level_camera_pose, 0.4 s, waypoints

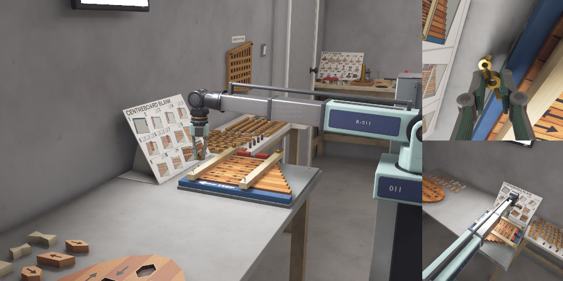R -45 515 1713, 0 100 0, 100 0 -3, 17. Base. Camera 1440, 0 26 97, 100 0 0
R489629678500600500600500497017 B500500500

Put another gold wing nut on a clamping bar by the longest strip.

R487626666500600500575500566008
